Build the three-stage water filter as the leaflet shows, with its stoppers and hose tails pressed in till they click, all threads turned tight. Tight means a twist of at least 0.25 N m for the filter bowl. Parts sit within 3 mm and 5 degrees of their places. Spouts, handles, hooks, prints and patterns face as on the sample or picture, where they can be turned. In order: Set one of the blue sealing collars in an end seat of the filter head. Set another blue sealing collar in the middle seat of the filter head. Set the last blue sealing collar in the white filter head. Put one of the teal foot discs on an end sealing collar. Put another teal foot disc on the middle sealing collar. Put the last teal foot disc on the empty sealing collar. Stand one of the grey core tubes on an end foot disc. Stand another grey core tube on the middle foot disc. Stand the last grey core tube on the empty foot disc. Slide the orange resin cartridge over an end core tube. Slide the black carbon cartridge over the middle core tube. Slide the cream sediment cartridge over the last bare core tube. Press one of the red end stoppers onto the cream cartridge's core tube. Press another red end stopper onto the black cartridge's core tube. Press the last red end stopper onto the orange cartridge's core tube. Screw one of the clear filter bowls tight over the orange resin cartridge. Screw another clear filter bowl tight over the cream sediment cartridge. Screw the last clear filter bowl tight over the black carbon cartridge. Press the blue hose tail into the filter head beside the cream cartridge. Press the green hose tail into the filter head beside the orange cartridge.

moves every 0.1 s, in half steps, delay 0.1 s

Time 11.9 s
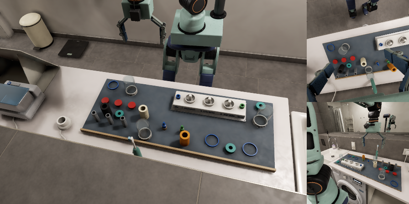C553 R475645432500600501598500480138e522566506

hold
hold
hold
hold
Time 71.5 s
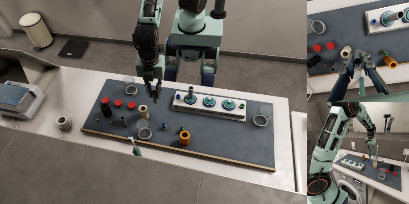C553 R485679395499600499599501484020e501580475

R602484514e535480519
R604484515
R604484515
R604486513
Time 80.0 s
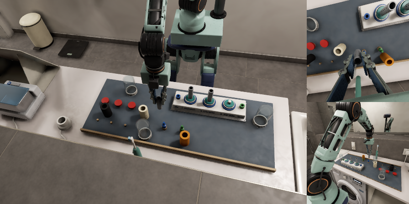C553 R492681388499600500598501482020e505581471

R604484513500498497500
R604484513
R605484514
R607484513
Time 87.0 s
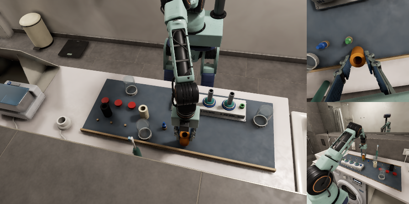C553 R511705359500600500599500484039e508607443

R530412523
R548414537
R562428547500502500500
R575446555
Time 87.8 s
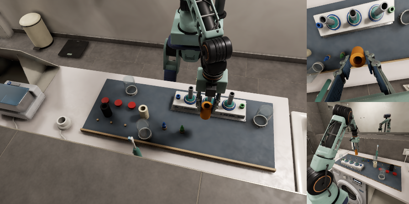C553 R537679378499600499598500483039e519583463

R585470562
R585476562
R581484560
R564500546
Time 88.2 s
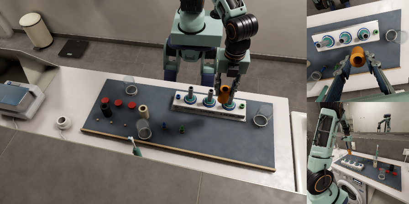C553 R553673390499600499598500483039e524578470

R538512527
R515512511
hold
R500500500
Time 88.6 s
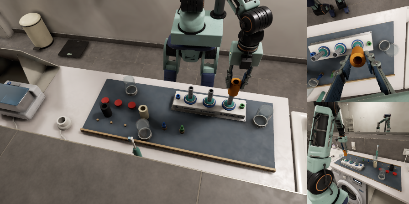C553 R563675398500600500598500483039e527576473

hold
hold
R498504501
R498506501
R498510501
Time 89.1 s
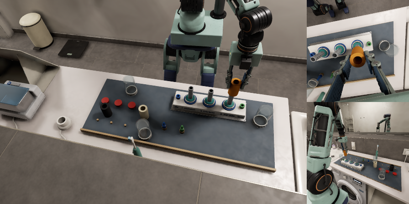C553 R563675398500600500598500483039e527576473

R500514500
R500520500
R500528500
R500540500
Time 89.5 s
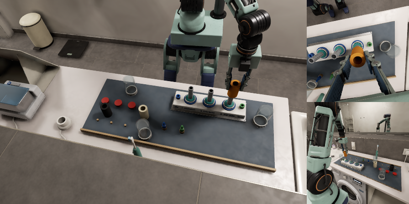C553 R563679398500600500598500483039e527577471

R499548498
R500552500
R500548500
R500536500
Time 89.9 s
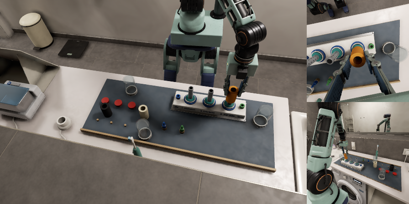C553 R563690398500600500598500483039e527579467

R500526500
R500512500
hold
hold
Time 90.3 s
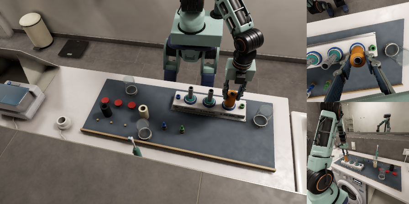C553 R562694398500600499598500483039e527580466

R500504500502500499510
hold
hold
hold
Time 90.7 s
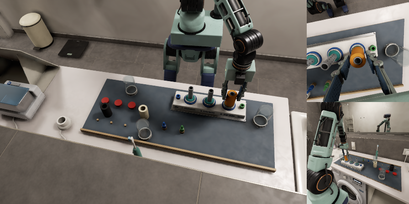C553 R562694398500600500599500483049e527580465

R500488500
R500468500
R491452501500500500505e491486521
R477444502e487484526
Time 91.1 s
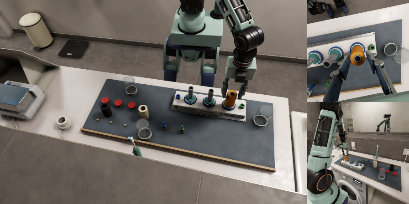C553 R562688398500600500598500483052e527578468

R447454501e482484530
R417474500e473486528
R398494501e468490525
R391504501e467494519
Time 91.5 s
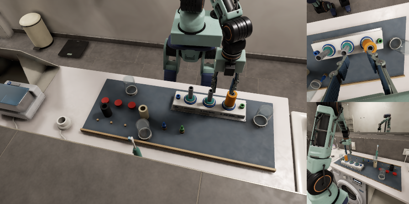C553 R546682398501600500599499483054e521575474

R389508502
R389510502
R391510501
R390510499
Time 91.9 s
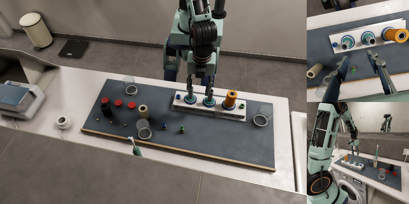C553 R521684398501600500598499483054e514575477

R391508501500500503500
R389510502
R391510501
R392510500
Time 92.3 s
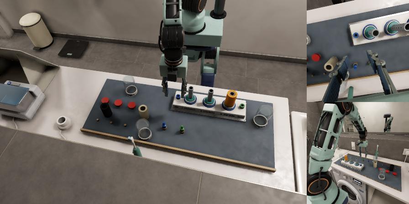C553 R497686398500600500599500483054e506577477

R394508501e454518498
R392508502e452522497
R389510502e452524494
R391510501
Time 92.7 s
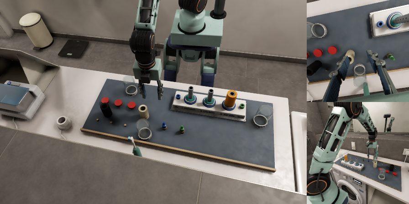C553 R473688399501600500599499483054e496582476

R391510501
R389510502
R391510501
R394510501500502503500
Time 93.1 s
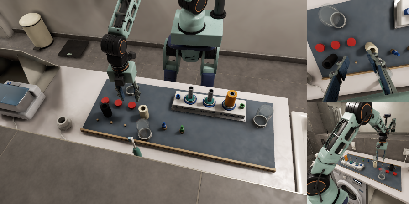C553 R452689399501600500599499483054e487588474

R394512501
R394514501
R411520501
R437524500
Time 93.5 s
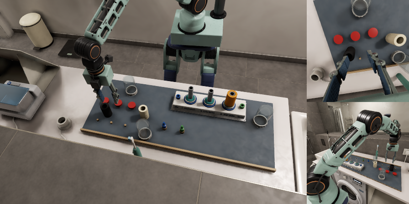C553 R429692399500600500598500482054e477598470

R466518500
R487508499
hold
R500500500500500500500
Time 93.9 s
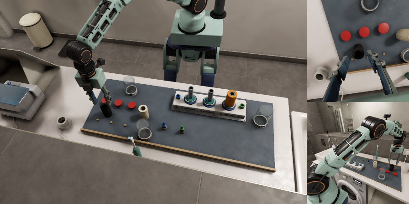C553 R422696399500600500598500482054e472605469

hold
hold
R503514500
R504528499
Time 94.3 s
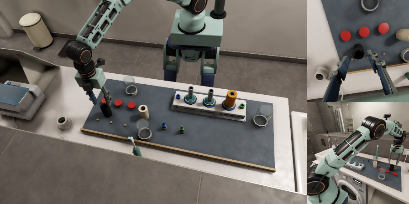C553 R422696399500600500598500482054e472605468

R502540499
R500542500
R500540500
R500532500500500500482e488514501
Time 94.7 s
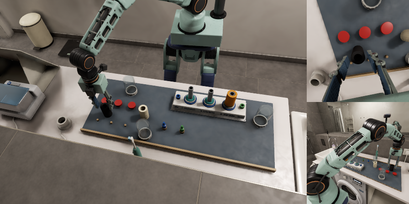C553 R423705399500600500598500482054e471608467

R499522498
R499508498
R502502499
hold
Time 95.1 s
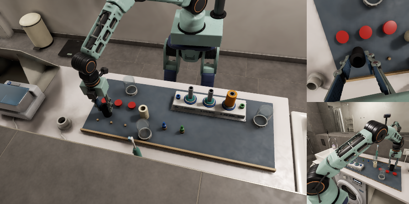C553 R423708399500600500598500482039e470609467

hold
R503482500500500500496
R510460500
R533440501
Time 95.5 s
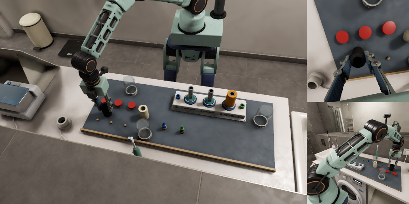C553 R423704399500600500598500482039e471607468

R558436503
R579442501
R593454503
R597468503
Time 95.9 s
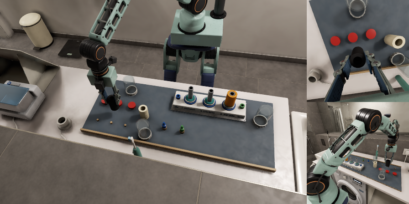C553 R437693400499600500598501482039e478597471

R600472503
R603472504
R602472502
R602474502
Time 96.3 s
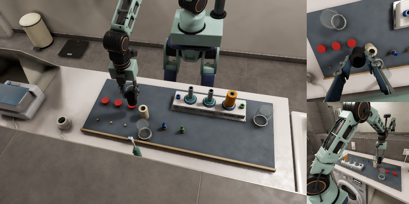C553 R462686400499600500598501482039e493583476

R600474503500498497500
R600474503e538472520
R600472503e538476520
R599474502
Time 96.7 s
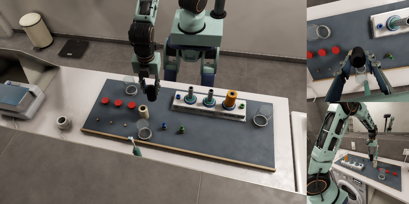C553 R484680401500600500599500483039e502577481

R602474502
R600474503
R603472504
R600474503
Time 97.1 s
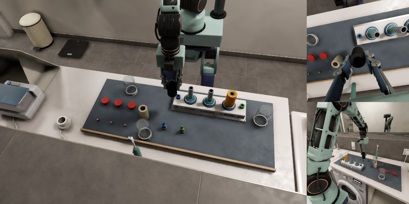C553 R503675402500600500598500483039e510573483

R600474503
R600476503
R599480502
R596494501
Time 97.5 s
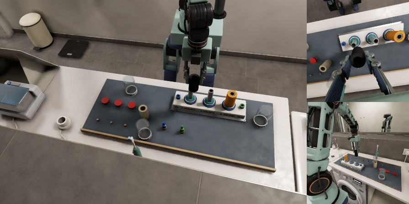C553 R528669402500600500598500483039e519571485

R589508501
R560524502499498498500
R530532501
R510522500
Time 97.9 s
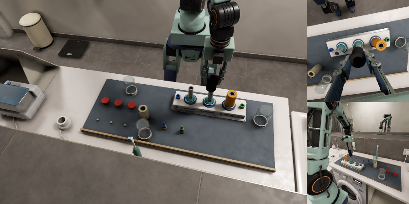C553 R542674403500600500599500484039e522571482

R502506499
hold
hold
R497504502
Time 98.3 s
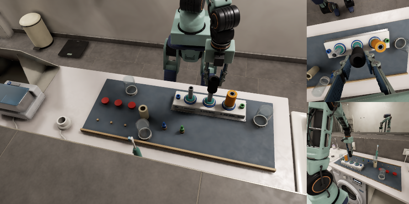C553 R542674403500600500599500484039e522572482

R495506503
R497508502
R498512501
R500520500
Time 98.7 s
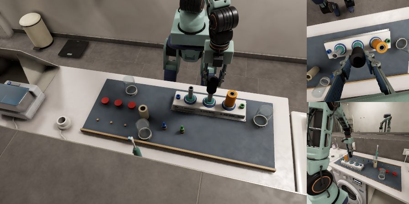C553 R542677403500600500599500484039e522572482

R500528500e489508484
R500540500
R500550500
R500554500500500500500
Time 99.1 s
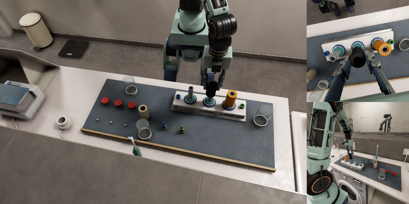C553 R541685403500600500599500484039e520574478

R500550500
R500538500
R500522500
R500512500
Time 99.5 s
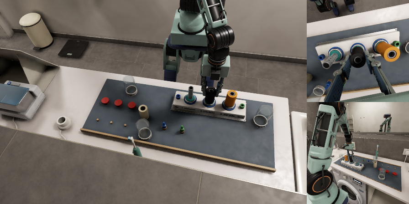C553 R542694403500600500599500484039e519576474

hold
hold
R498504501500500500511
hold
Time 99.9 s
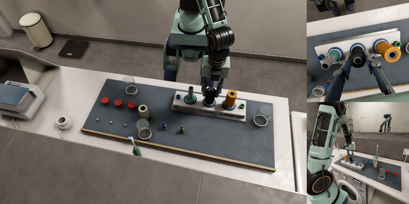C553 R542694403500600500599500484039e519576473

hold
hold
R500488500
R500468500
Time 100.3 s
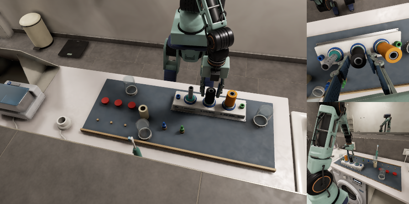C553 R541694403500600500599500484050e519576473

R494454499500500500505
R482446498
R457456494
R425476491
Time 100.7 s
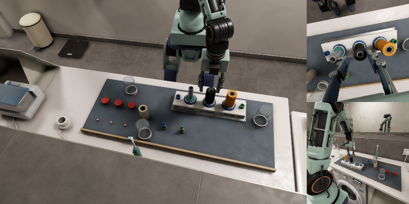C553 R537683403500600499599500484055e519573479

R402498488
R395510486
R395516486
R396516487501502502500
